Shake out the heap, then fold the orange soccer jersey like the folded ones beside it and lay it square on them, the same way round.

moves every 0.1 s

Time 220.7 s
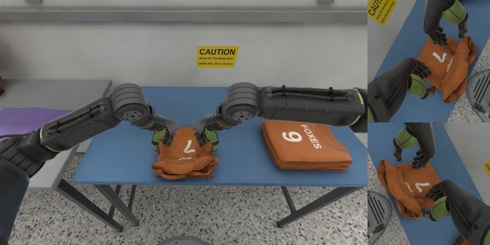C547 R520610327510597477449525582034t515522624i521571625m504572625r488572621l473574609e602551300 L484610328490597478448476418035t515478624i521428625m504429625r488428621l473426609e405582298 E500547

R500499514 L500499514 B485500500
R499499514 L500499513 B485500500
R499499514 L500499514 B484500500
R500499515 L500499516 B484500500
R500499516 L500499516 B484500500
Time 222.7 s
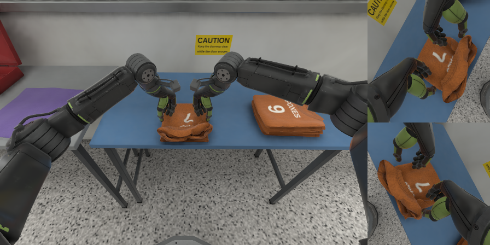C547 R520610363510597477449525582034t515522624i521571625m504572625r488572621l473574609e588553308 L484610363490597478448476418035t515478624i521428625m504429625r488428621l473426609e419576307 E500547

R500499514 L500499514 B485500500
R500499514 L499499513 B486500501
R500499512 L500499512 B486500500
R500498511 L500498512 B487500500
R500499511 L500499511 B488500500
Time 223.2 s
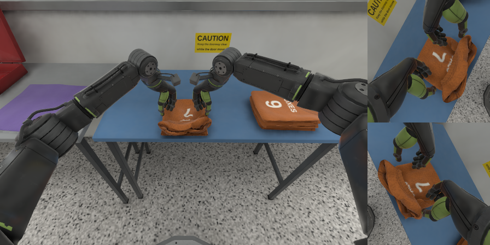C547 R520610370510597477449524582034t515522624i521571625m504572625r488572621l473574609e583554309 L484610371490597478448476418035t515478624i521428625m504429625r488428621l473426609e423574309 E500547

R500499511e490497504 L500499510 B489500500
R500500510 L500499510 B489500500
R499498509 L500498509 B490500500
R500498508 L500499508 B491500500
R500499507 L500499507 B492500500
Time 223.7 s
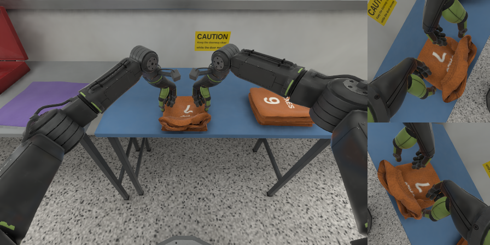C547 R520609376510597477449524582034t515522624i521571625m504572625r488572621l473574609e579553311 L484610376490597478448476418035t515478624i521428625m504429625r488428621l473426609e427573310 E500547

R500500507 L500499507 B492500500
R500499506 L500498506 B493500500
R500498504 L499498504 B494500500
R500498503 L500499503 B495500500
R500499503 L500500503 B496500500
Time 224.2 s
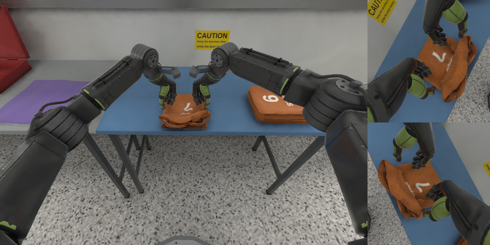C547 R520609379510597478449524582034t515522624i521571625m504572625r488572621l473574609e576554311 L484610379490597478448476418035t515478624i521428625m504429625r488428621l473426609e430571311 E500547

R500499502 L500499502500501501500 B497500500
R500499501
L500499500500500500500
hold
hold
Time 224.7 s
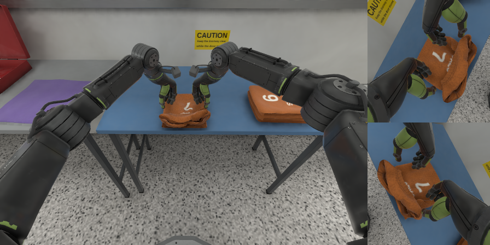C547 R520610379510597478449524582034t515522624i521571625m504572625r488572621l473574609e575554311 L484610380490597478448476418035t515478624i521428625m504429625r488428621l473426609e431571311 E500547

hold
hold
R501504498502500501500 L500504498502500499500
R502509498504500502500 L500509496504500498500
R503512498505500503500 L500512495504500497500
R502512497505500503500 L501512494504500496500
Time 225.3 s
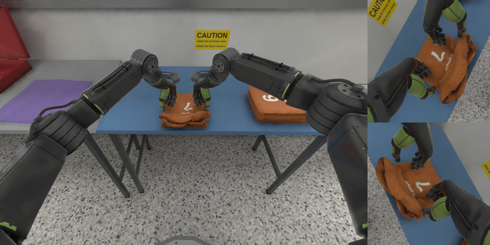C547 R521613379507598482448519583034t515522624i521571625m504572625r488572621l473574609e579556310 L484614379492598482447481417035t515478624i521428625m504429625r488428621l473426609e428574309 E500547

R502511497504500503500 L501511494504499497500
R501509497503500502500 L501509494503499498500
R501505496 L500505493502500499500
R500502493 L500502491
R500500490 L500500490
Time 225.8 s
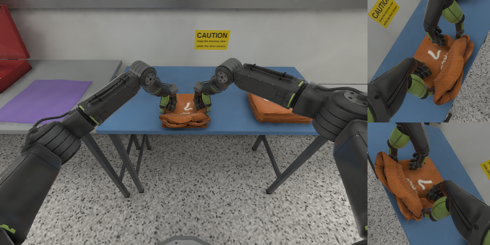C547 R521618378505599487448514584034t515522624i521571625m504572625r488572621l473574609e583559308 L485618376496599487447487416035t515478624i521428625m504429625r488428621l473426609e423579306 E500547

R500500487 L500500488
R500500486 L500500487
R500500486 L500500488
R500499486 L500499488
R500499487 L500499488
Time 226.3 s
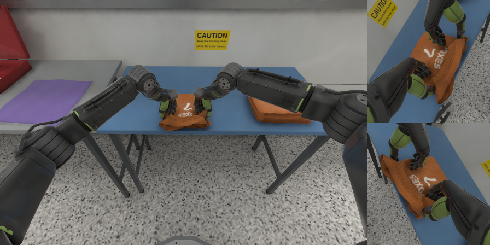C547 R521618371505599487448514584034t515522624i521571625m504572625r488572621l473574609e588559306 L485619370496599487447487416035t515478624i521428625m504429625r488428621l473426609e419582304 E500547

R500499487e508497496 L500499487
R500500486e508496496 L500499487
R500499486 L500499487
R500499486 L500499487
R499500485 L500500486
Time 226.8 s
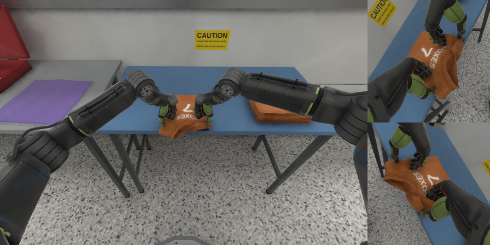C547 R521618364505599487448514584034t515522624i521571625m504572625r488572621l473574609e592558305 L485619364496599487447487416035t515478624i521428625m504429625r488428621l473426609e416583302 E500547

R499500485 L500499486
R500499486 L500499486
R500499486 L500499487
R500499486 L500499487
R499500486 L500499487
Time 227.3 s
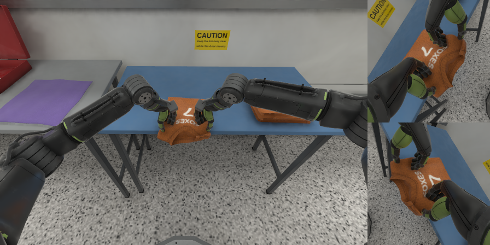C547 R521618357505599487448514584034t515522624i521571625m504572625r488572621l473574609e596558303 L485619357496599487447487416035t515478624i521428625m504429625r488428621l473426609e413585300 E500547

R499499487 L500499487
R500499487 L500499488e494498498
R500499488 L500499489e495498498
R500499489 L500498489
R499499490 L500499490
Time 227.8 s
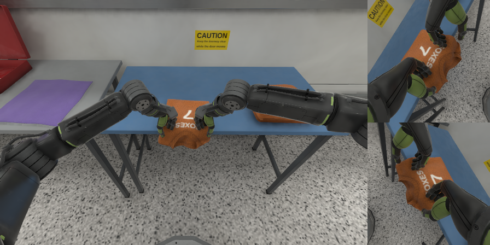C547 R521619351505599487448514584034t515522624i521571625m504572625r488572621l473574609e598558301 L485619351496599487447486416035t515478624i521428625m504429625r488428621l473426609e410585298 E500547

R499500491 L500499492
R500499494 L500499495
hold
hold
R500499500
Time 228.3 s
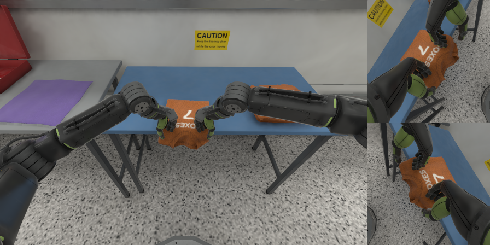C547 R521619348505599486448514584034t515522624i521571625m504572625r488572621l473574609e599558300 L485619349495599487447486416035t515478624i521428625m504429625r488428621l473426609e409586298 E500547

hold
hold
R499494501
R499490503
R499489506
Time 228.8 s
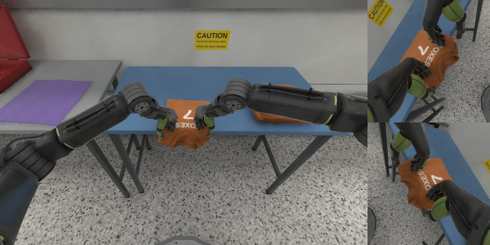C547 R520616350505599486448514584034t515522624i521571625m504572625r488572621l473574609e599557301 L485619349495599487447486416035t515478624i521428625m504429625r488428621l473426609e409586298 E500547

R499491507500500501500
R499494511e494496504
R498497515e491495506
R498499520e487499508
R498499522
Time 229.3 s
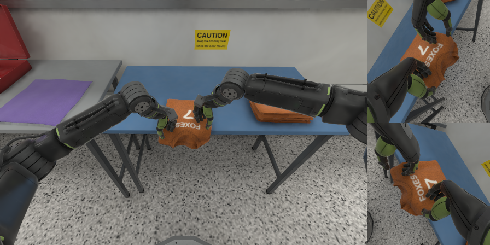C547 R520615358504599486448514584034t515522624i521571625m504572625r488572621l473574609e595555303 L485619349496599487447486416035t515478624i521428625m504429625r488428621l473426609e409586298 E500547

R498499519 L500499499
R498500515
R498501509
R499504505
R499507503
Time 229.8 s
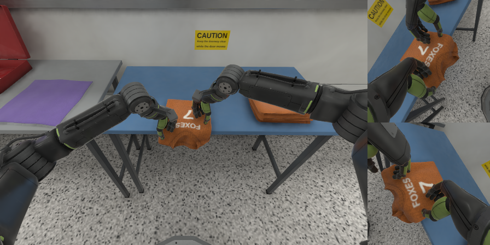C547 R519616365504599486448514584034t515522624i521571625m504572625r488572621l473574609e591557305 L485619348496599487447486416035t515478624i521428625m504429625r488428621l473426609e409586298 E500547

R499510501
R500510501
R500508501
R500504500
R500501499
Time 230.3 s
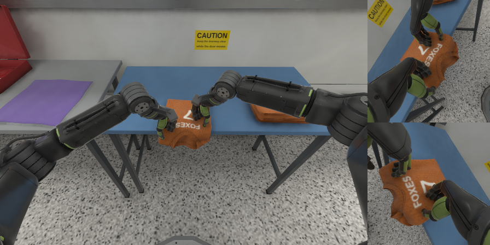C547 R518621365504599486448514584034t515522624i521571625m504572625r488572621l473574609e590559306 L485619348496599487447486416035t515478624i521428625m504429625r488428621l473426609e409586298 E500547

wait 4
R500500499
hold
R500500499
R500500499
hold
hold
L500498499t500501500i500498500m500498500r500498500l500498500
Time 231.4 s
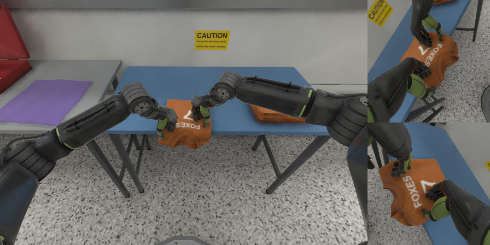C547 R518621365504599486448514584034t515522624i521571625m504572625r488572621l473574609e590560306 L485619349495599487447486416035t515478624i521428625m504429625r488428621l473426609e409586298 E500547

Rm500500501 L499495497501500499500t500513500i500487500m500486500r500487500l500487500
L498491495503499499500t500523500i500478500m500478500r500477500l500479497
L498489493504498499500t500520500
L497489492504498499500i500489500m500489500
L497491492504499498500
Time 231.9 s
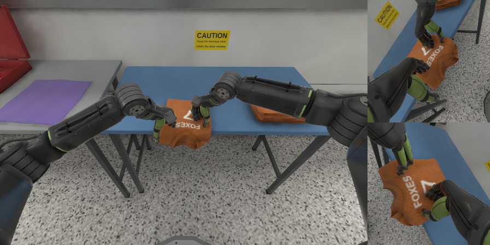C547 R518621365504599486448514584034t515522624i521571625m504571626r488572621l473574609e590560306 L484615346498600492449492414079t515500624i521406625m504406626r488405622l473405607e406585296 E500547

L498493491505499498500m500499500
L497496490507498497500
L497498489508497496500
Ri500501501 L497500487509497496500
L498501485511497496500
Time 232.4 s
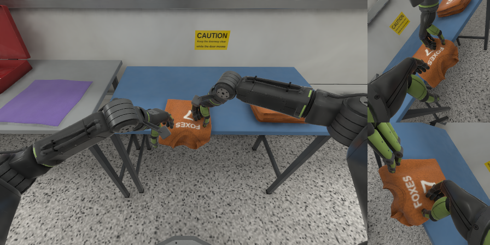C547 R519621365504599486448514584034t515522624i521571626m504571626r488572621l473574609e590560306 L483614341505600507453508412080t515501624i521406626m504406626r488405621l473405607e400588290 E500547

Rm500500499 L498501483513497495500
L497502482514497494500
L497503482514496493500
Ri500500499 L497503482515496493500
L498503483515497493500
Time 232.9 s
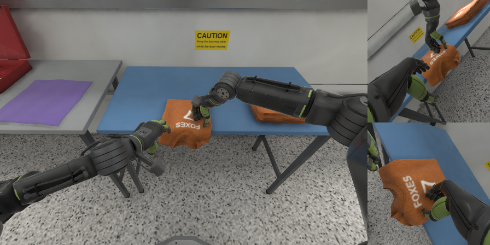C547 R519621366504599486448514584034t515522624i521571626m504571625r488572621l473574609e590560306 L481615333515593534462537416080t515501624i521406626m504406626r488405621l473405607e393596276 E500547

Rm500500501 L498504484516497494500
L498504486516496494500e494515469
L498504488515496494500
L499504491514497494500
L500505494514497495500
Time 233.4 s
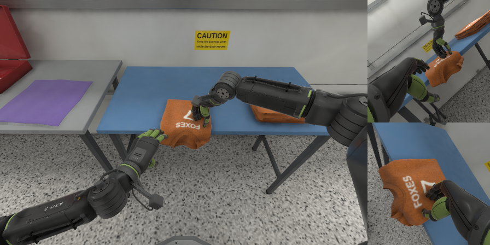C547 R519621366504599486448514584034t515522624i521571625m504571625r488572621l473574609e590560306 L481617328523578559473563427080t515501624i521406626m504406626r488405621l473405607e390604260 E500547

L500505496514497496500
L500505497513498496500
L500506499513498496500
Rm500501500 L501507499513498496500
L501508499513498496500e509511485
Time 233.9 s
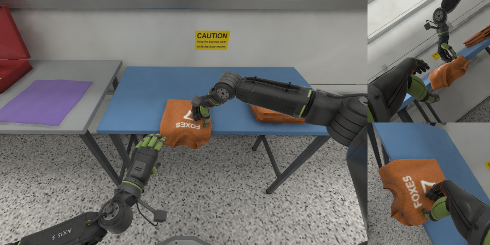C547 R519621366504599486448514584034t515522624i521571625m504571625r488572621l473574609e590560306 L481620328525559577482581444080t515501624i521406626m504406626r488405621l473405607e393611247 E500547

L501509499513497497500e509510489
L501510500512497497500e511510491
L502509500512498497500
L502509500513498497500
L502510500513498497500
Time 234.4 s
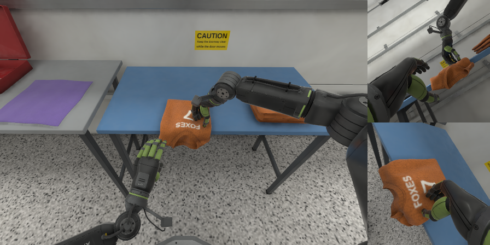C547 R519621366504599486448514584034t515522624i521571625m504571625r488572621l473574609e589560306 L481625329524538589489592464080t515501624i521406626m504406626r488405621l473405607e398616243 E500547

L502510500512498497500
L502510500511498497500
L502509501511498497500
L502509501510499497500
L501508501509499497500
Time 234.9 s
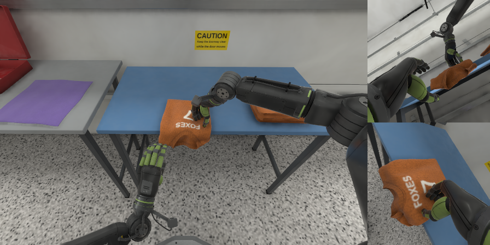C547 R518621366504599486448514584034t515522624i521571625m504571625r488572621l473574609e589560306 L482630329523518596496598483080t515501624i521406626m504406626r488405621l473405607e405620245 E500547

Ri500500501 L501508500509498498500
L501507500509498498500
L501505500507499498500
L501503500504499499500
hold
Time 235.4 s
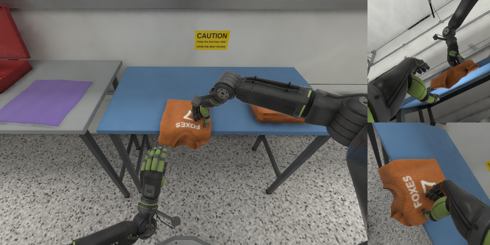C547 R518621366504599486448514584034t515522624i521571626m504571625r488572621l473574609e589560306 L483632330521505598499600495080t515501624i521406626m504406626r488405621l473405607e411623248 E500547

hold
hold
Ri500500499 L500498507
L500497516
Ri500501499 L500497521
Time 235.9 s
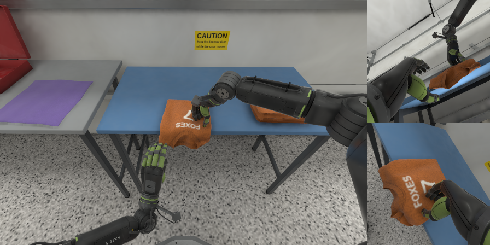C547 R519621366504599486448514584034t515522624i521571625m504571625r488572621l473574609e589560306 L483632334521505598499600495080t515501624i521406626m504406626r488405621l473405607e412623250 E500547

L500498522
L499497523
L499496522
L500496520
L500496518
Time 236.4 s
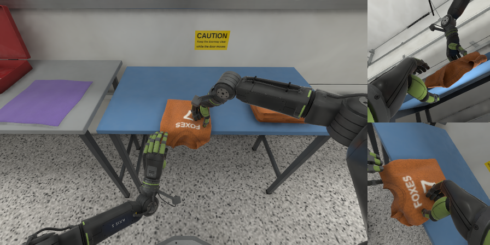C547 R518621366504599486448514584034t515522624i521572625m504571625r488572621l473574609e589560306 L483631346521505598499600495080t515501624i521406626m504406626r488405621l473405607e415623257 E500547

Ri500500501 L500496515499499500500
L501496512
L501497506500499500500
L499498502
L499499500
hold
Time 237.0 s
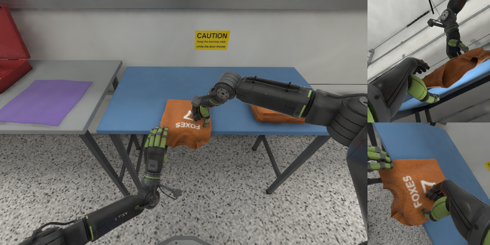C547 R518621366504599486448514584034t515522624i521571626m504571625r488572621l473574609e589560306 L483630351520506598499600494080t515501624i521406626m504406626r488405621l473405607e417622260 E500547

Rt500494500i500506500m500506500r500505500l500506500 Lt500494500i500504500m500504500r500505500l500511503
R500498499500500499500t500483500i500520499m499520499r500517500l500517499 L500498499l500513503
R500496499t500480500i499526498m499525499r500519500l500518498 L500496499i500504500m500505500r500505500l500511502
R500491498502501501500i499524498m500524498l500512498 L500496499t500495500i500504500m500505500r500505500l500506500
R502487496504501502500i499516498m500516498r500506500 L500496500t500495500i500504500m500505500r500505500l500504500
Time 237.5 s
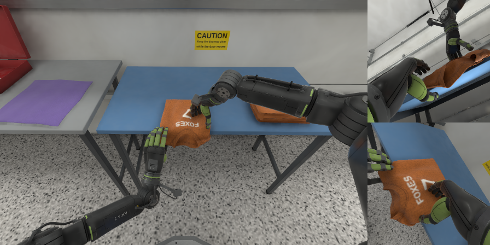C547 R519619365503599488448512585080t515503625i520599624m503598624r488591622l472592608e590559306 L483629351520506598499600494067t515494624i521411626m504412626r488412621l473419609e417622260 E500547

R504483494506501503500i501500500m501502500l500502500 L500495499t500495500i500504500m500505500r500505500l500504500
R504482492507501504500i501492501m500493501 L500494499t500495500i500504500m500505500r500505500l500505500
R505485490509502506500m500491502 L500496499t500495500i500505500m500505500r500505500l500505500
R506489488511503506500i500495501m500494501 L500497499t500496500i500505500m500505500r500505500l500505500
R508492485512504507500 L500497499t500496500i500505500m500505500r500505500l500505500
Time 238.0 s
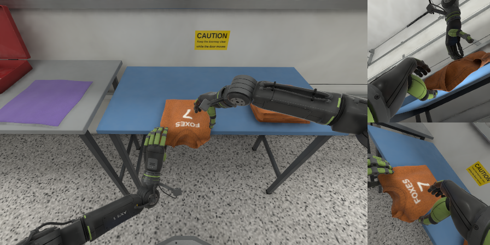C547 R521612361494600505452493587076t515501624i521592625m504593625r488592622l473592608e600558300 L483627351520506598499600494053t515487624i521418625m504420626r488420621l473426609e416622260 E500547

R508492482514504508500 Lt500496500i500505500m500506500r500505500l500505500
R508493479516504508500 L500498499t500496500i500505500m500506500r500505500l500505500
R507494479517505508500 Lt500496500i500505500m500506500r500505500l500505500
R506497479517505508500 L500498499t500496500i500505500m500506500r500505500l500505500
R505499480517505507500 Lt500496500i500505500m500506500r500505500l500505500
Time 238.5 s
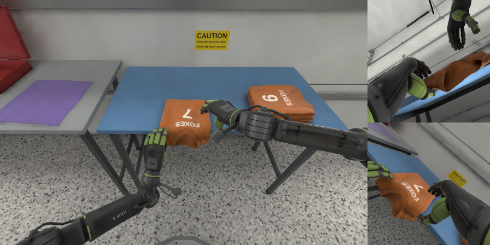C547 R524609352482592536463460584076t515501624i521592625m504592625r488592622l473592608e613568287 L483626351520506598499600494038t515481624i521426626m504429626r488428621l472434609e415622260 E500547

R504502480517505506500e511523479 L500498499t500496500i500505500m500506500r500505500l500505500
R503505479517505506500e508525479 Lt500496500i500505500m500506500r500505500l500505500
R503508478517505506500 Lt500495500i500506500m500506500r500505500l500505500
R503511478517505505500 Lt500495500i500506500m500506500r500505500l500505500
R502514478517505505500 Lt500495500i500506500m500506500r500505500l500505500
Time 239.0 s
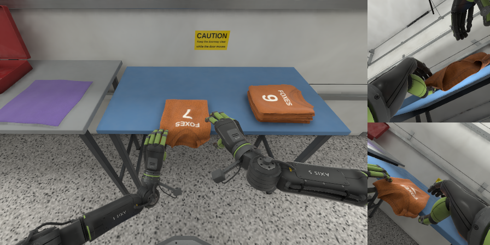C547 R526612341477573564475432569076t515501624i521592625m504592625r488592622l473592608e617582275 L483626351520506598499600494023t515475624i521434626m504438626r488435621l472442609e415622260 E500547

R502517479518505506500 L500498499t500495500i500506500m500506500r500505500l500505500
R502518481518505506500 Lt500495500i500506500m500506500r500505500l500505500
R501519482517505505500 L499499499t500495500i500506500m500506499r500505500l500506500
R500518486516504504500e489523490 L499499499t500495500i500506500m500506499r500505500l500506500
R499516490515504504500 Lt500495500i500506500m500506500r500505500
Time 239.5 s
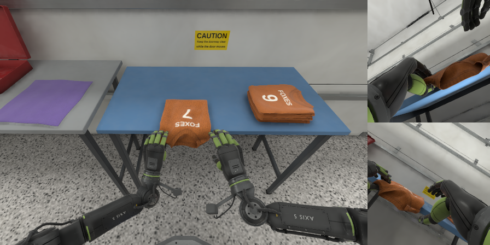C547 R527620333477547585488412545076t515501624i521592625m504592625r488592622l473592608e613597265 L483626351520506598499600495008t515468625i521443626m504447626r488443622l472450610e415622260 E500547

R499514494515503504500 Lt500494500i500507500m500505500r500505500
R498514496514502504500 L500499499t500494499i500507499m500506499r500505500
R497513497514502503500 Lt499493499i500508498r500505500
R496513497514502503500 Lt500495499i500505498m500503499r500506500
R496512498513502503500 L499499499t501482494i499511496m501505497
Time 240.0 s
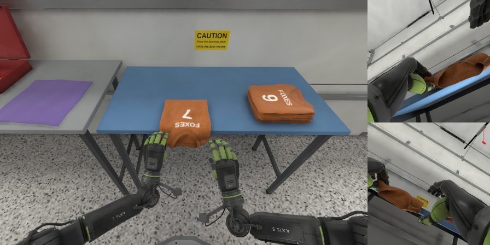C547 R526626331478521595496402520076t515501624i521592625m504592625r488592622l473592608e605607263 L483625351520506598499600495003t515467625i521448626m504450626r488451622l472452609e415622260 E500547

R495512498512502503500 Lt503468486i498518492m501510494
R495510498511502502500 Lt505458478i498524488m501513492
R497508499509501502500
R498505499505501501500
hold
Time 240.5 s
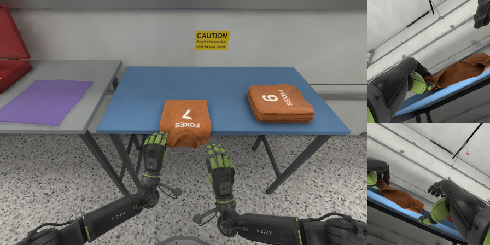C547 R524630331480505598499400505076t515501624i521592625m504592625r488592622l473592608e596614264 L483625350520506598499600495001t516465625i521448626m506450626r488453622l472452609e415622260 E500547

R500499500 Li498524488m499513493
hold
hold
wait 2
R499500507
R498500515
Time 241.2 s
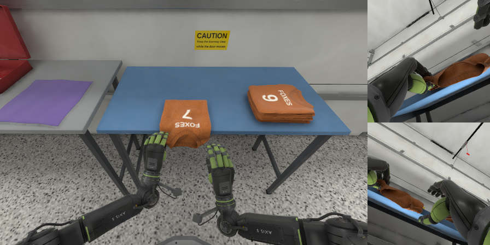C547 R524630332480505598499400505076t515501624i521592625m504592625r488592622l473592608e596614265 L483625350520505598499600495001t516465625i521448626m506449626r488453622l472452609e415622260 E500547

R497500520
R497500522500501500500
R498500522
R498500520
R498499519
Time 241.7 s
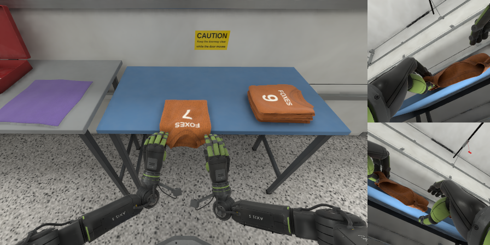C547 R523631343481505598499400505076t515501624i521592625m504592625r488592622l473592608e591614269 L483625350520506598499600495001t516465625i521448626m506449626r488453622l472452609e415622260 E500547

R498498517e494497511
R499498515
R499498513
R500499507
R500499502
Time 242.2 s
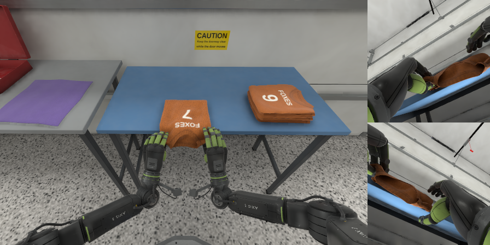C547 R522630351481505598499400505076t515501624i521592625m504592625r488592622l473592608e589613273 L483625350520506598499600495001t516465625i521448626m506449626r488453622l472452609e415622260 E500547

hold
hold
R500497499t500505500i500495500m500495500r500496500l500495501
R499495499
R500494499i500495500m500495500r500496500l500495501
R500494499t500504500i500495500m500495500r500495500l499500499
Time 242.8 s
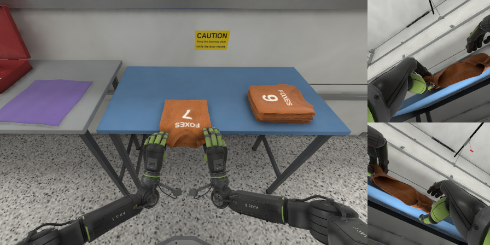C547 R522629351481505598499400505066t515506624i521587625m504588625r488588622l473584611e589613274 L483625350520506598499600495001t516465625i521448626m506449626r488453622l472452609e415622260 E500547

R500494499t500504500i500495500m500495500r500495500l499502499
R500494499t500504500i500495500m500495500r500495500l499503498
R500495499t500504500i500495500m500495500r500495500l499503498
R499496499t500504500i500495500m500495500r500495500l499503498
R499497500t500504500i500495500m500495500r500495500l499508498
